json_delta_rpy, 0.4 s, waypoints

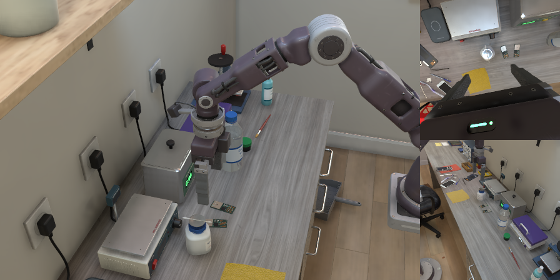R 575 63 228, 0 0 -100, 5 -100 0, 110. Camera 305 865 984, 25 -76 -60, -95 -30 -3

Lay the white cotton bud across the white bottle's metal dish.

{"done": true}
